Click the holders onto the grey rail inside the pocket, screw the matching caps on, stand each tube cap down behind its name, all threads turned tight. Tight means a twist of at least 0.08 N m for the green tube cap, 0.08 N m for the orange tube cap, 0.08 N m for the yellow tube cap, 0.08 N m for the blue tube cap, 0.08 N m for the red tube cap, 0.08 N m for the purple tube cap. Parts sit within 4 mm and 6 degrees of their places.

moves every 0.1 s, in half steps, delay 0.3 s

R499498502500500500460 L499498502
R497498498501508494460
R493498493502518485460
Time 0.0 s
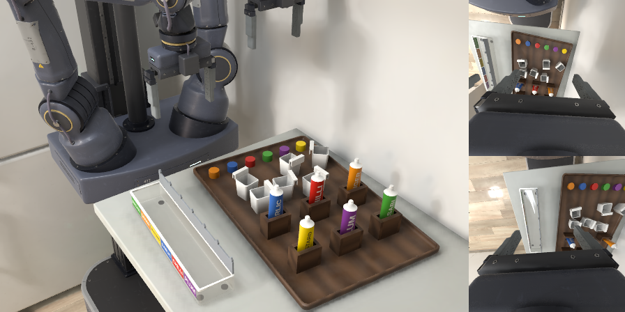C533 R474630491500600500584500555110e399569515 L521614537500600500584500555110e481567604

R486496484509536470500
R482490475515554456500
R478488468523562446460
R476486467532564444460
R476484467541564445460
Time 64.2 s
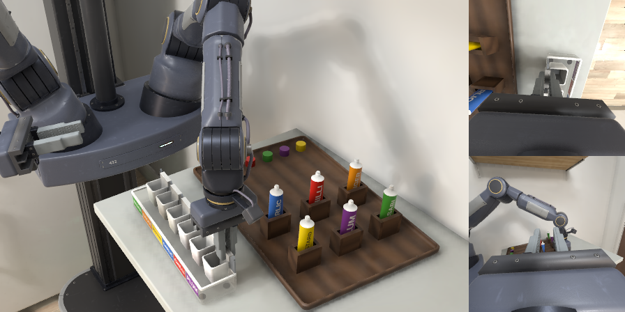C533 R436616446598485514514500401025e386555474 L494679438501600499413500451009e494583508

hold
hold
L500500504500500500525
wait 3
L501500503
hold
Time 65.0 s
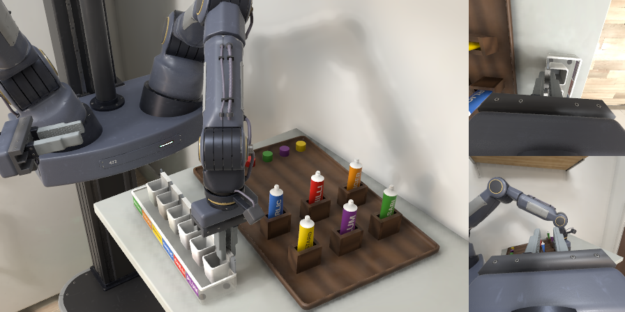C533 R436616446598485514514500401025e386555474 L494679438500600499413499451009e494583508

L501496503
L501478503
L500456504500496500500e488478512
L500432516500478500500e485458524
L496420533500456500500
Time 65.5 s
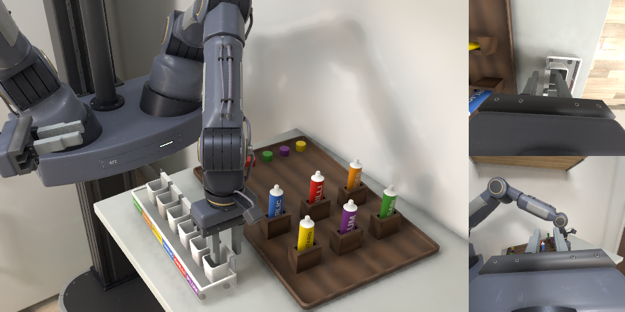C533 R436616446598485514514500401025e386555474 L494680438500600499413500451034e494583508

L496434553500426500500
L492460568500404500500
L493486573500394500500
L494502576500390500500
L494512576501392503500e463464534
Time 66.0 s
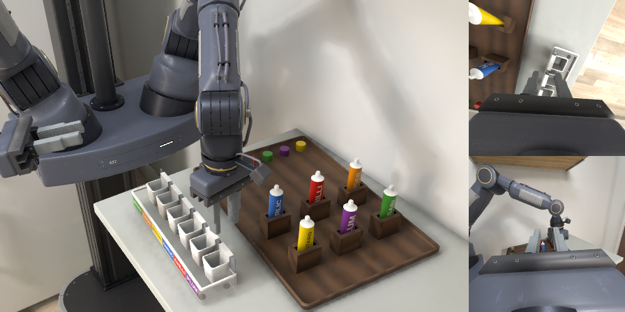C533 R436616446598485514514500401025e386555474 L493664445500600499432500426034e491571516

L494518576501392503500
L494522576500390500500
L494522576500390500500
L492524575500390500500
L492524575502390501500e454486514
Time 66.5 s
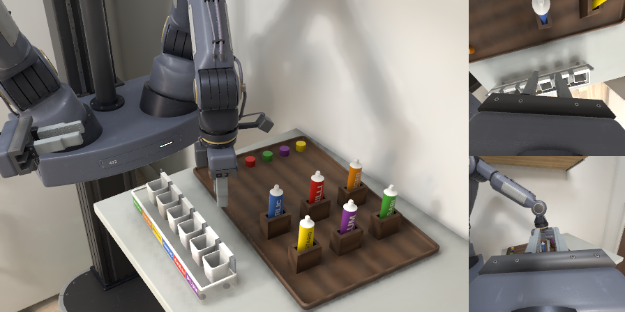C533 R436616446598485514514500401025e386556474 L491665464500600499525499403034e482559527

L494524576502390501500e451490512
L494524576500392500500e456492511
L492524575500394500500e460496508
L494524576500392500500e459498506
L495524574500392500500e460502504
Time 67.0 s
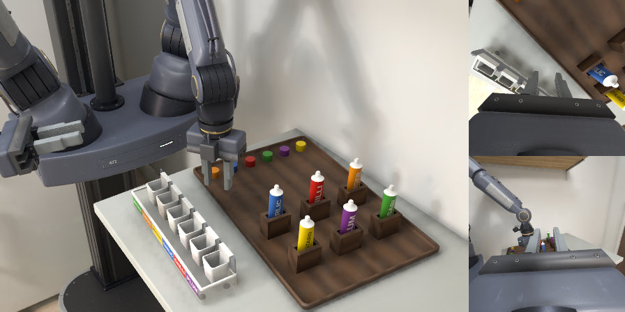C533 R436616446598485514514500401025e386556474 L490671484500600499596500471034e471554532

L494524576500392500500e466504503
L492524575502392501500e469506500
L492524575500392500500e476506497
L494526576500390500500e483506494
L494522571500398500500e493506493
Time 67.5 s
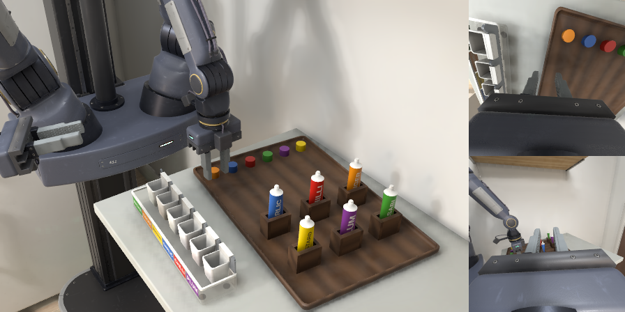C533 R436616446598485514514500401025e386556474 L488678503501600500576500565034e461553534

L494518555500420500500e500504493
L496512537500448500500e504504493
L497506520500474500500e503502495
Le501502498
hold
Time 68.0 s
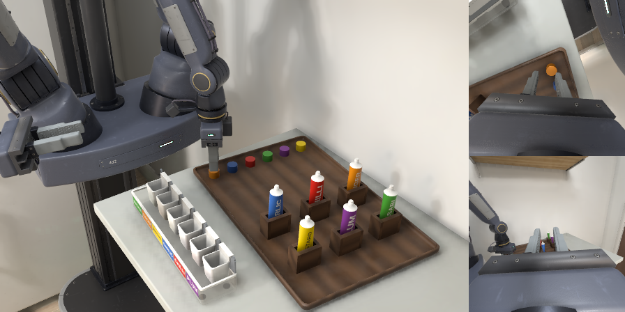C533 R436616446598485514514500401025e386556474 L486684521501600500495500600034e457554534

hold
hold
hold
hold
hold
L500518500
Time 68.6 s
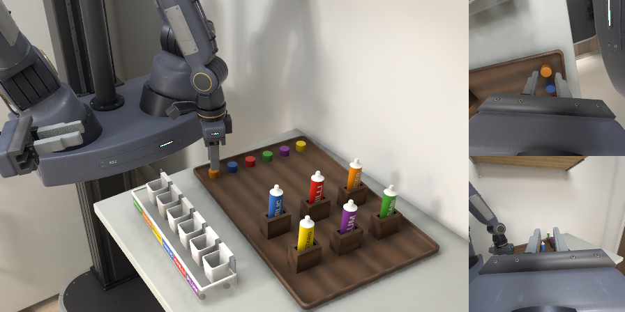C533 R436616446598485514514500401025e386556474 L486685523500600500484500599034e458554533

L500534500
L500536500
L500526500499500502500
L499514502
hold
hold
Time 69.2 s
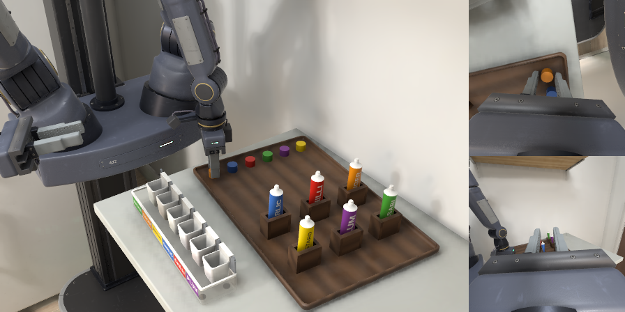C533 R436616446598485514514500401025e386556474 L486692522500600500484500599034e467558527

hold
L501500503500500500487
hold
hold
hold
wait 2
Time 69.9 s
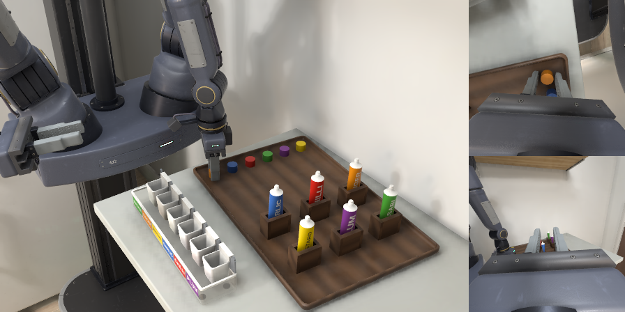C533 R436616446598485514514500401025e386556474 L486693522500600500484500599032e469558526

L501496503
L502480501500498500500
L508462498500490500500
L532444489500466500500
L561436481500440500500e433502518
L585440472500418500500e456518487
